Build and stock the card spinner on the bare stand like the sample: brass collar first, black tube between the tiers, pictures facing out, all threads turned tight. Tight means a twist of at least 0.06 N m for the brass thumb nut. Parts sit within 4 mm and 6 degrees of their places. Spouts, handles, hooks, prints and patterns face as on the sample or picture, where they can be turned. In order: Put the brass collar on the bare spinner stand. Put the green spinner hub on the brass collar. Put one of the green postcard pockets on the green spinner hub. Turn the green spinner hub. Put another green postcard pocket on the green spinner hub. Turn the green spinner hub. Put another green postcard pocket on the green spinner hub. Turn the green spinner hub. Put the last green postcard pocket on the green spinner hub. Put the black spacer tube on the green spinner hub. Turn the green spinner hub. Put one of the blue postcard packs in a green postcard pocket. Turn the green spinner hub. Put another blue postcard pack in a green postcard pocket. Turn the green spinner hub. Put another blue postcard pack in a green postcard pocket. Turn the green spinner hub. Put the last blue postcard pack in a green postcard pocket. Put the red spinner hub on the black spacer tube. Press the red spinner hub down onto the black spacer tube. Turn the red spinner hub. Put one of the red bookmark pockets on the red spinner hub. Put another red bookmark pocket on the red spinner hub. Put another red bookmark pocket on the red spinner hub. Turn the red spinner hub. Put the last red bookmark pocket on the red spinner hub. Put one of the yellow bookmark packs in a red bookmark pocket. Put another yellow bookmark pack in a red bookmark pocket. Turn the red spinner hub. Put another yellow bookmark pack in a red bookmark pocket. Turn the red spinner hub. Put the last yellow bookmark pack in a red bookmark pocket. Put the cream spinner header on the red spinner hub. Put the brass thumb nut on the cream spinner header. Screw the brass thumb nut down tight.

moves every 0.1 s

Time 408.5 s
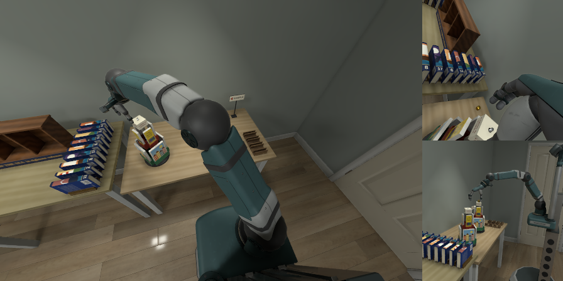C550 R404604374498600503420496560071t515503624i521590625m504590625e500548304 E491550

R500489486496501497500
R500494493498500499500
hold
hold
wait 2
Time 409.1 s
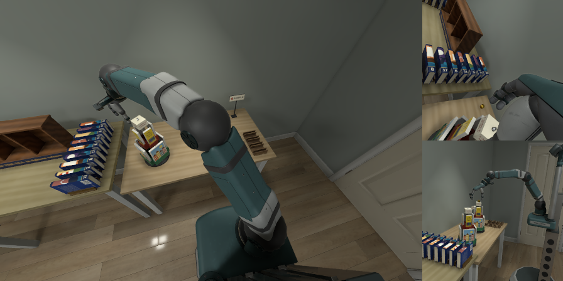C550 R404602372499600501420499561071t515504624i521590625m504590625e500547303 E491550

hold
R500501500
hold
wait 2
B502500500
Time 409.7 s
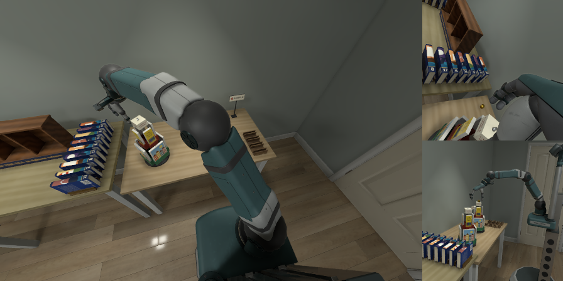C550 R404602372499600501420499561071t515504624i521590625m504590625e500547303 E491550

B509500501
R500500501 B519500503
B530500505
B539500506
